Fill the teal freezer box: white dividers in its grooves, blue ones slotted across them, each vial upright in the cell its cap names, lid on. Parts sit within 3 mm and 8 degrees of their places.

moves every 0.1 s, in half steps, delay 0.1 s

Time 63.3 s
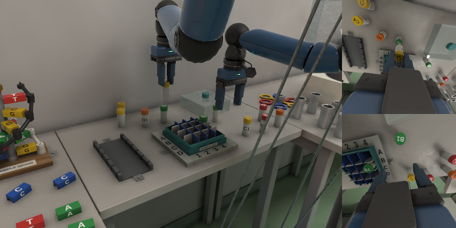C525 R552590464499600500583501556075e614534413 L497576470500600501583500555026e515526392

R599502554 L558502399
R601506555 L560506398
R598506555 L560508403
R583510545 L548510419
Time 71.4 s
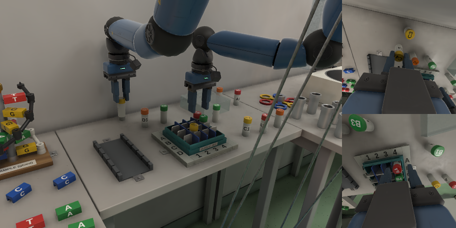C525 R526592461500600500584500555054e596532423 L459586463500600500583500555025e500522394

R570494589 L596464474
R570496592 L612486468
R570496592 L616492466
R570498592 L619496465
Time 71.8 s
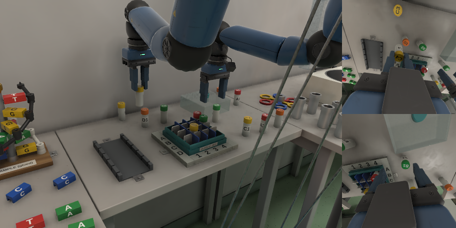C525 R540590480500600499584501555075e599532426 L478576459499600500583500555025e509528386

R570500592 L619500465
R570502592 L618502467
R570504592 L619502468
R569504594 L619504468
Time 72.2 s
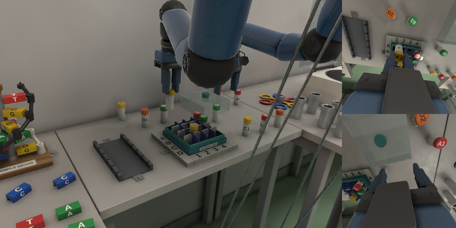C525 R555590500500600499584501555075e600531434 L503575451499600500583500555025e519532374

R568506591 L615506467
R558508574 L597510472
R542510556 L572512479
R522510532 L542512488
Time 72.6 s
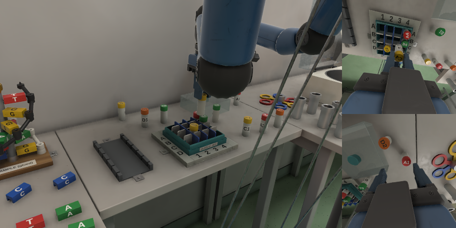C525 R570592519500600499584501555075e600528445 L527577445499600500583501555025e523533367

R506510512 L515510496
L503506499
hold
R501500498 L500500500
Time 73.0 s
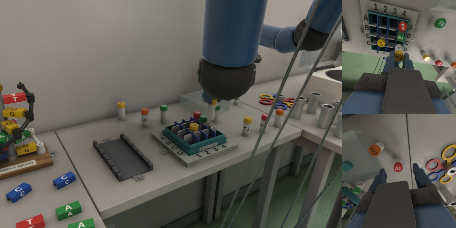C525 R573594523500600500584500555075e600527449 L532579444500600500583500555025e524534365

hold
hold
hold
R497514498500500500460 L501516498
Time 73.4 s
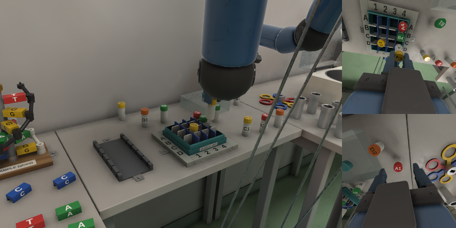C525 R573594523500600500584500555075e600527448 L532579444500600500583500555025e524534365

R496528495500500500460 L501532498
R498524496500500500460 L501544498
R499512497 L500550500
R500504500 L500550500
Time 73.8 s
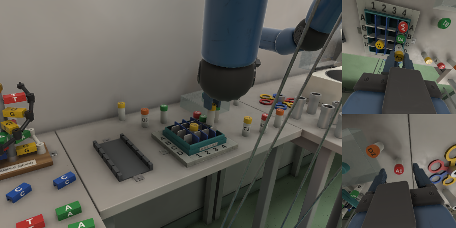C525 R572598522500600500584500555075e600527448 L533585443500600500583500555025e524534365

R500502500500498500460 L501546498
R500500500502500501460 L501538498
R500498500500500500465 L498526499
R501498498500500500500 L498512499
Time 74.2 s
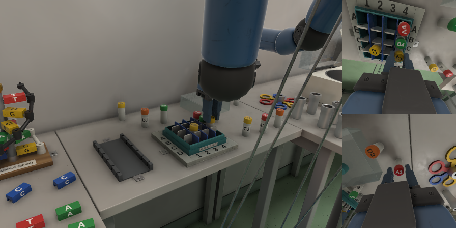C525 R572599522500600500583500555035e600527448 L533595443500600500583500555025e524534364

L500504500
hold
hold
hold
hold
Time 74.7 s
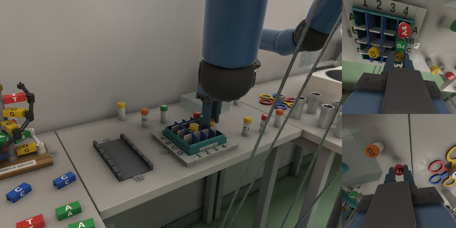C525 R572599522500600500583500555025e600527448 L533597443500600500583500555025e524534364

L500500500500500500513
hold
R500500500
hold
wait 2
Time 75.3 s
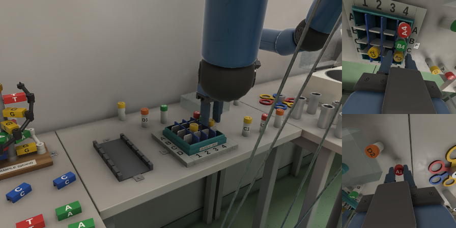C525 R572599522500600500583500555025e600527448 L533597444500600500583500555038e524534364

hold
hold
R498462499 L498480499500500500537
R496424495 L491462503
R487406484 L458464519505504503500
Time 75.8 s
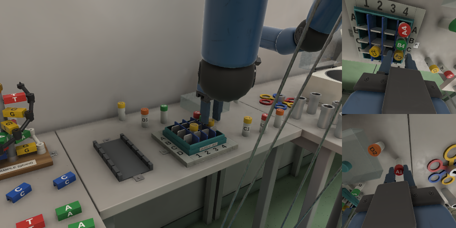C525 R572593522500600501583500555025e600527448 L532594444500600500583500555038e524534364

R473406469 L422476536508510506500
R453434445 L399486544511514505500
R433468427 L391492549513514506500
R423486415 L390496550512514508500
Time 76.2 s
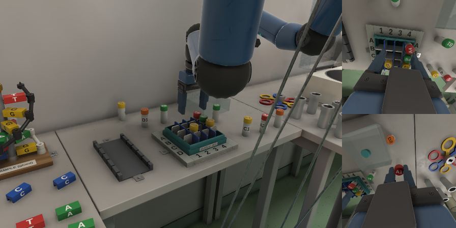C525 R565577513500600501584500555025e599529443 L515590451497600507587499549075e522533367

R420492408 L393496550512514508500
R419496406 L394498548513514506500
R419498406 L391498549513514506500
R418498407 L391500549513512506500
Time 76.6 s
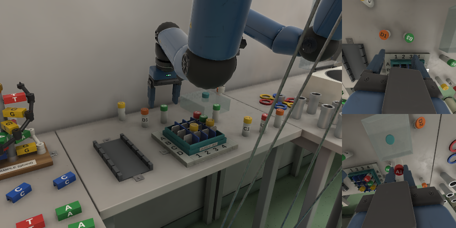C525 R547575494500600501583499555025e598531434 L491589462494599516592499539075e518532375

R418500407 L393502550513512506500
R417502409 L392502552514514505500
R417502409 L394504548514514505500
R417502406 L410506542511512505500
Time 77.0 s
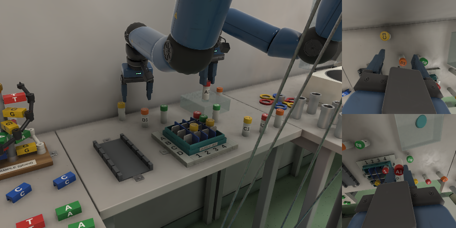C525 R530575474500600501583499555025e594531428 L467590473493596526596499529075e509528385

R418502407 L432508531509508504500
R418504407 L461508517506506502500
R422506409 L485510507
R434506423 L498506503502500501500
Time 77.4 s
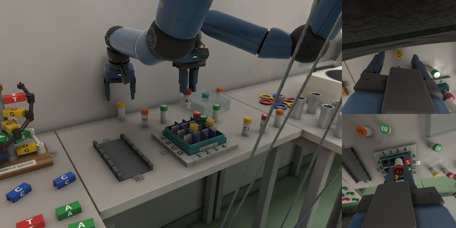C525 R512576454500600501583499555025e587530425 L455592478493595531597500524075e500523392

R449508443 L502504501
R471510468 L503502499
R489510488
hold
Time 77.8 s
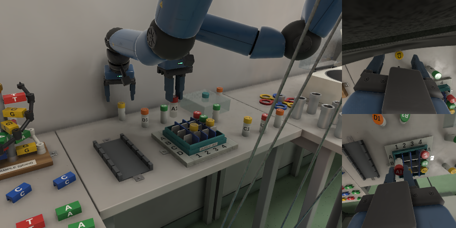C525 R503578443500600500583500555025e580528423 L455593478492595531597500524075e500523393

hold
R502500501
hold
R500502500 L500502500500500500460
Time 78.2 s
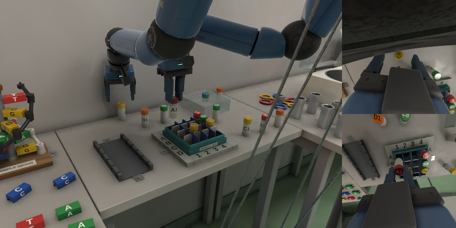C525 R503579444500600500583500555025e580528423 L455593478492595531597500524075e500523393

R501516498 L501518498500500500460
R501532498 L505534496500500500460
R501544498 L505530496
R500548500 L503516499
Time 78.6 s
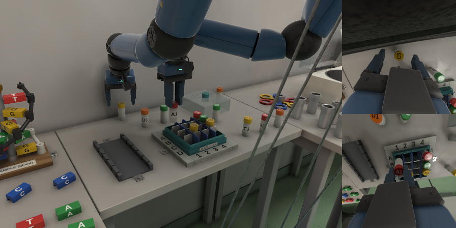C525 R503584443500600500583500555025e580528423 L455598478492595531597500524075e500522393

R500548500 L500506500
R500546500
R500538500 L500498500500500500460
R501526498 L500498500500500500460
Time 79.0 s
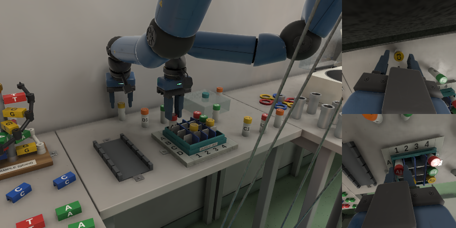C525 R503594443500600500583500555025e580528423 L455599478492595531597500524044e500522393

R501512498 L500500500500500500463
hold
R502500501
hold
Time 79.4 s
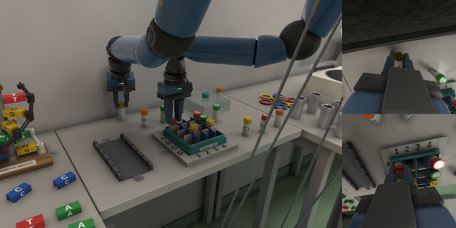C525 R503597443500600500583500555025e580528423 L455599478492595531597500524025e499522393

hold
hold
R500500500500500500513
hold
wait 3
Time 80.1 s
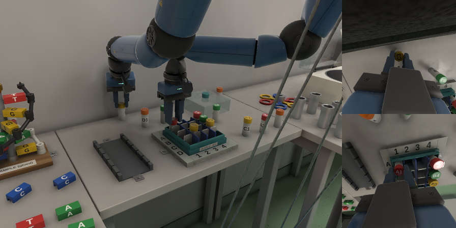C525 R503597443500600500583500555035e580528423 L455599478492595531597500524025e499522393

hold
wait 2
R500484500500500500537 L501462498
R506470509 L505424496500504500500
R525472541 L518404491500516500500
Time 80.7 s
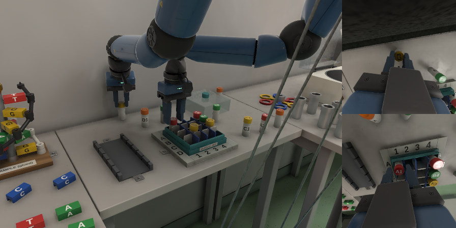C525 R503596444500600500583500555038e580528423 L455596478492595531597500524025e500523392

R547480576 L535406481500532500500
R558486596 L564432467500542500500
R563492602 L589464452500548500500
R562494604 L603484445500550500500
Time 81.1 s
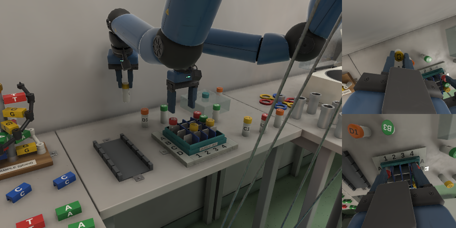C525 R511591458500600500583500555075e585529426 L463578473499595533600500504025e505527386

R563496602 L609492441501550498500
R563498602 L611496438499550497500
R562500604 L609498437498550499500
R562500604 L611500438500550500500
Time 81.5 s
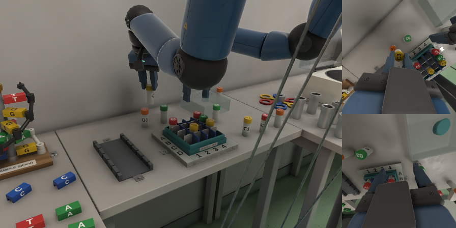C525 R525590480499600500583501555075e589529432 L486576461510594531595500467025e514532372

R561500605 L612502439500550500500
R562502604 L612504439499550497500
R562502604 L607504440499550497500
R562504604 L591506449500544500500
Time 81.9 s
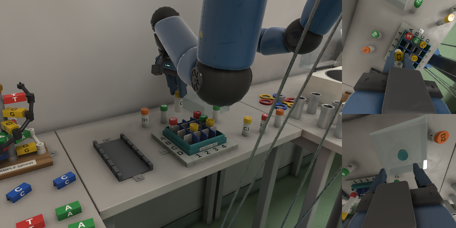C525 R539591503500600500583501555075e590527442 L510576448521595525576500435025e522534358

R559504601 L572508460500536500500
R550508583 L542510478499524497500
R536510561 L517512493
R519510535
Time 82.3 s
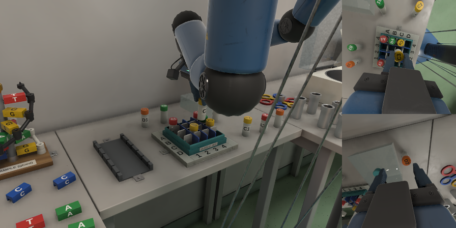C525 R551592524500600500583501555075e590521455 L525578439527595519557500418025e524534350

R505508513 L499504497500502500500
R502506501
hold
hold
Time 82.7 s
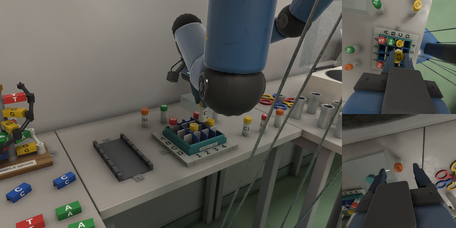C525 R554594529500600500583500555075e590519459 L525579439527594518555500417025e524534350

hold
R498516496500500500460 L499516502
R497528493500500500460 L499534502
R497524493500500500460 L500544500
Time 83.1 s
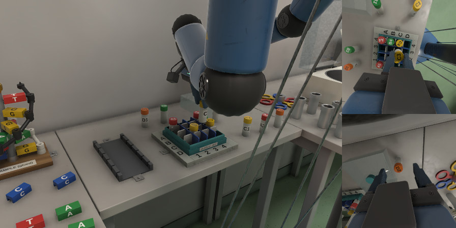C525 R554595529500600500583500555075e589519459 L525580439527594518555500417025e524534350

R499512497 L501548498
R500504500500500500460 L501550498
R500500500500500500460 L500546500
R500500500500500500463 L500536500
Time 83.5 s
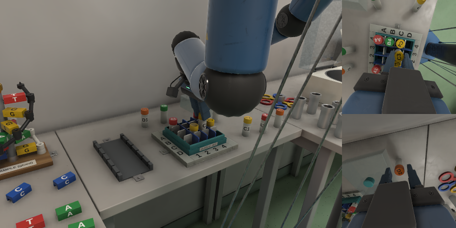C525 R554599528500600500583500555037e589519460 L526591439528594518555500417025e524534350

L500526500
L498514499
hold
L500500500
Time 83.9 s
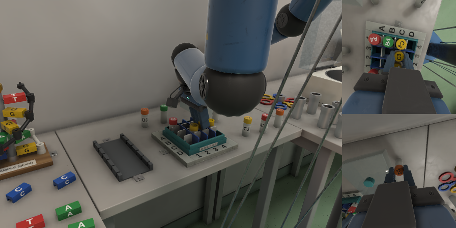C525 R553599528500600500583500555025e589519460 L525597439528594518555500417025e524534350

hold
hold
hold
L500500500500500500513
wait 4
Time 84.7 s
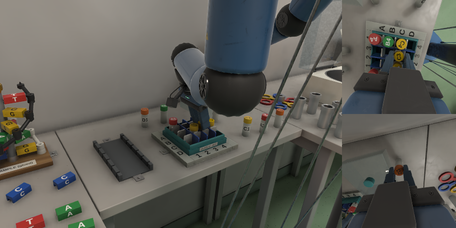C525 R553599528500600500583500555025e589519460 L525597439527594518555500417037e524534350

hold
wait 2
R500464500 L499480502500500500537
R500426500 L491462506499500502500
R500404500 L461464522495498507500
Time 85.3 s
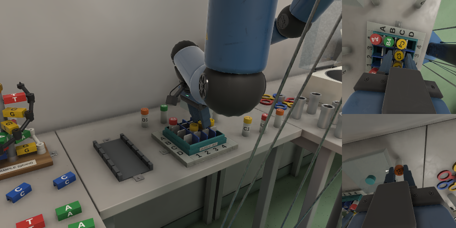C525 R553594528500600500583500555025e589519459 L525594439527595518555500417038e524534350

R498406492 L429476539492498512500
R487434459 L412484551490500515500
R476468423 L404492555489500516500
R470488399 L404496555490500515500
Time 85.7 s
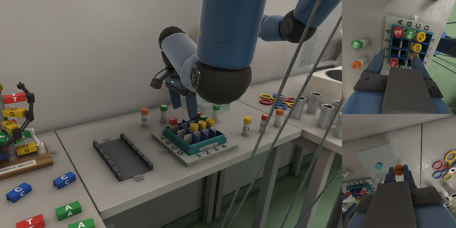C525 R552577522500600500583500555025e591522454 L509589448519597512556500417075e521534361

R467492390 L405498553491500516500
R465494389 L404504551490500518500
R467496390 L407508550490500518500
R468498391 L423514544493500514500
